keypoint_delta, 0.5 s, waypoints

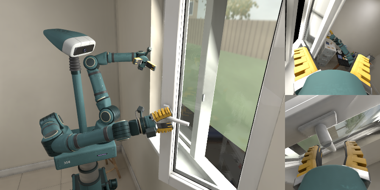R 109 388 697, 97 -18 14, -14 -96 -26, 56. L 15 279 1164, 13 7 -99, -92 -36 -14, 87. Camera 1807, 0 38 93, 100 0 0

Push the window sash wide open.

R441507599496473429513581452 L500500500495498500503501502
